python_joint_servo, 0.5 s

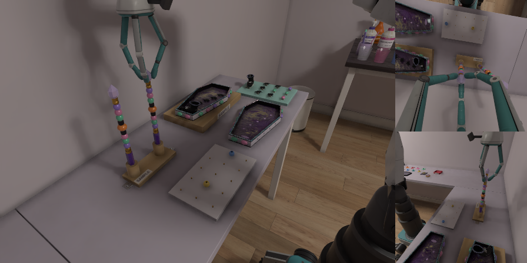R joints 112 16 -91 90 106 -94 5, 601 36 275, 0 0 -100, 36 93 0, 18, tips 0 -15 199, 13 8 199, -13 8 199. Torso joints 297. Camera 167 430 492, 47 -67 -57, -83 -56 -3
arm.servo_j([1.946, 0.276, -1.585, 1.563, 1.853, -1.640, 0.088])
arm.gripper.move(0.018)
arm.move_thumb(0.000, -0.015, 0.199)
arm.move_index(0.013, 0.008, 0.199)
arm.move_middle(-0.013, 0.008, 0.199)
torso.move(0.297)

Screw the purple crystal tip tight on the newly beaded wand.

arm.servo_j([2.043, 0.264, -1.710, 1.557, 1.947, -1.546, 1.332])
arm.gripper.move(0.003)
arm.move_thumb(0.000, -0.004, 0.196)
arm.move_index(-0.001, -0.001, 0.194)
arm.move_middle(0.001, 0.000, 0.194)
torso.move(0.296)
